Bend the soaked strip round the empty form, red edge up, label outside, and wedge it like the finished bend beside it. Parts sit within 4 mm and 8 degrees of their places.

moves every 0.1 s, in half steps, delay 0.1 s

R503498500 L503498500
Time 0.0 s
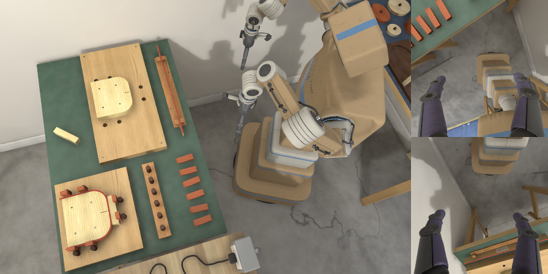C567 R556783469500600500482500402126t500426646i500574647e597700506 L546771386500600500518500598126t500575646i500426647e576692339

R503492500e493504501 L503492500
R503480500e485504507 L503480500e487494500
R503464500e481498509 L503464500e483486499
R503452500e481490506 L503452500e484476500
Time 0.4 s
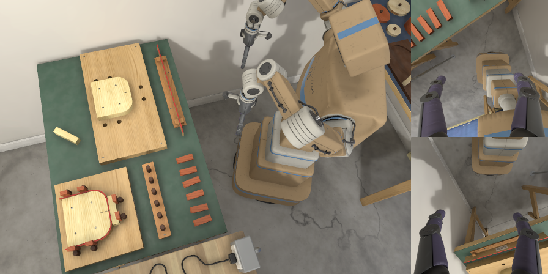C567 R556780469500600500482500402126t500426646i500574647e596700507 L546768386500600500518500598126t500575646i500426647e575691338

R503444500e486480502 L503442500e490468503
R503450500e490472498 L504450499e490468503
R504456499e495466497 L503456500e488470505
R504456499e499460496 L503456500e488472505
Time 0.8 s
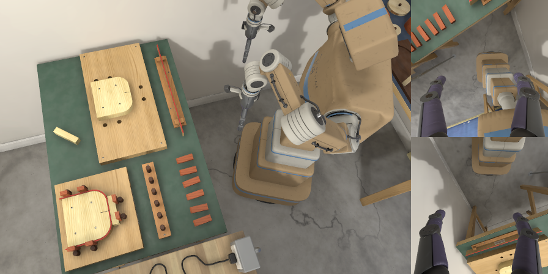C567 R556768470500600500482500402126t500426646i500574647e593693508 L546756386500600500518500598126t500575646i500426647e573683338

R503456500e499460496 L503456500e490472503
R503460500e499462496 L503460500e493470504
R503470500e496468498 L503468500e493470504
R503482500e494480500 Le491480502
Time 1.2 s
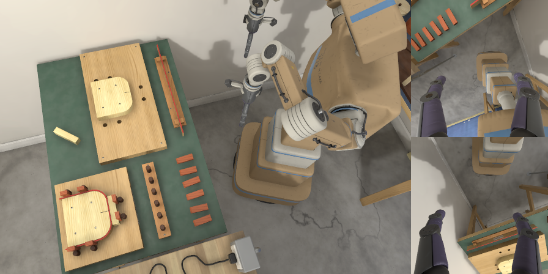C567 R556760469500600500482500402126t500426646i500574647e593687508 L546748386500600500518500598126t500575646i500426647e572678338

R503494500 L503496500
hold
hold
hold
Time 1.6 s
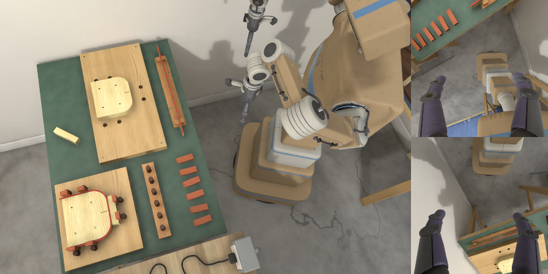C567 R556759469500600500482500402126t500426646i500574647e593684508 L546748386500600500518500598126t500575646i500426647e571675338

R503488500t500503500i500497500 Lt500497500i500504500
R503480500t500512500i500488500e508484491 Lt500488500i500512500
R504484499t500512500 Lt500488500i500512500
R504492499t500510499i500490499 Lt500490500i500511500
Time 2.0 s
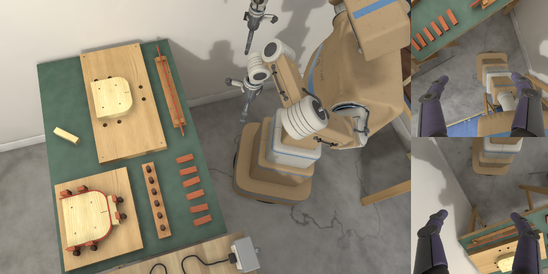C567 R556757470500600500482500402116t500434647i500566647e594682508 L546748386500600500518500598116t500567646i500434647e571675338

Rt500507500i500490500 Lt500493500i500511500
Rt500505500i500489500 Lt500495500i500511500
Rt500505500i500488500 Lt500495500i500511500
Rt500506500i500489500 Lt500494500i500511500
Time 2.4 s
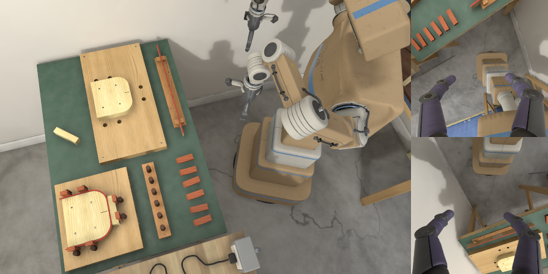C567 R556757469500600500482500402091t500444646i500551647e594682507 L546748386500600500518500598091t500556646i500449647e571675338

R506496500t500507500i500489500 L506496500t500493500i500511500
Rt500508500i500488500 L506494500t500492500i500511500
Rt500508500i500488500 Lt500492500i500512500
Rt500508500i500488500 Lt500492500i500512500
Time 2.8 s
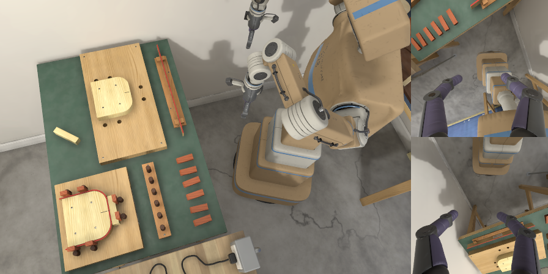C567 R557757469500600500482500402071t500452646i500539647e594682507 L546747386500600500518500598071t500548646i500461647e571675338

Rt500508500i500488500 Lt500492500i500512500
Rt500508500i500488500 L504498499t500492500i500506500
Rt500511500i500487500 Lt500489500i500506500
Rt500512500i500494500 Lt500488500
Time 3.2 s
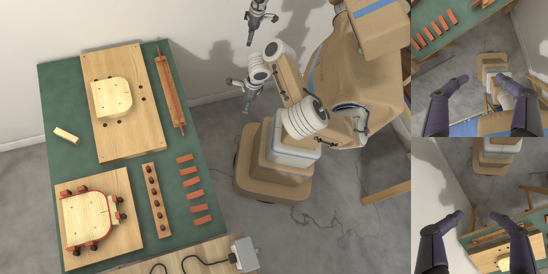C567 R557757469500600500482500402043t500464646i500523647e594682507 L546747386500600500518500598047t500536647i500473647e571675338

Rt500512500i500495500 Lt500488500
Rt500513500 Lt500494498i500511497
Rt500505498i500491497 Lt500497500i500501500 B501500501
Rt500503500i500499500 Lt500499500i500499500 B504498505
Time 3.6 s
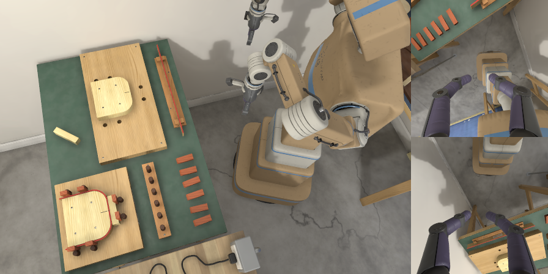C567 R557757469500600500482500402023t500478646i500517646e594682507 L546747385500600500518500598029t500526646i500480646e571675337

Rt500506498i500492497 B508495512
Rt500515496i500483493 Lt500499500 B513492520
Rt500500501i500501500 B519489528
Rt500497502i500508503 B524486534
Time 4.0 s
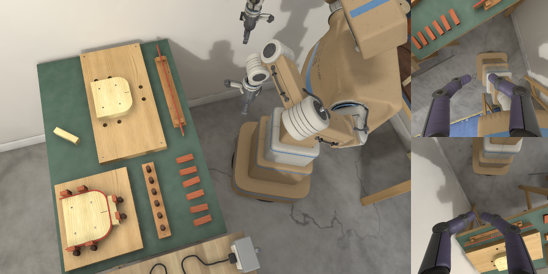C567 R551756468500600500486500401002t500488643i500506642e588682508 L544747384500600500514500599032t500525646i500476646e571675338

R503498503 B528483540
B532482545
B536481551
B539479556
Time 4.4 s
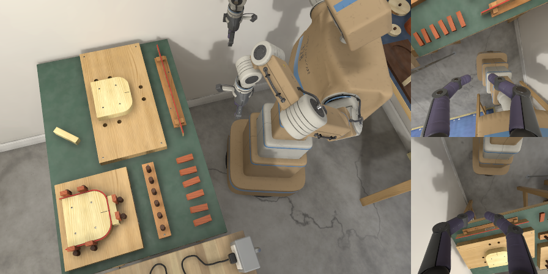C567 R531756465500600500501500400019t500482646i500517646e560682509 L536747381500600500499500600032t500525646i500476647e569675338

Ri500501500 B541478558
B543476561
B544476563
B545476565
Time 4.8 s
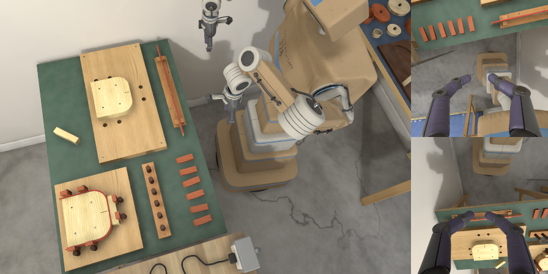C567 R507757456500600500519500402020t500482646i500518646e528682505 L528747374500600500481500598032t500525646i500476647e568675339

B546476564
B544476562
B543477561
B541478558
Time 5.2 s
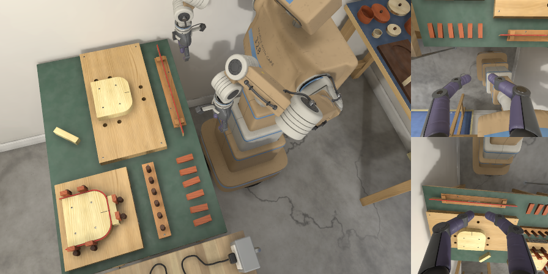C567 R484757443500600500538500407020t500482646i500518646e495682495 L520747366500600500463500593032t500525646i500476647e567675339

B538479555
B534481549
B532482546
B528484540
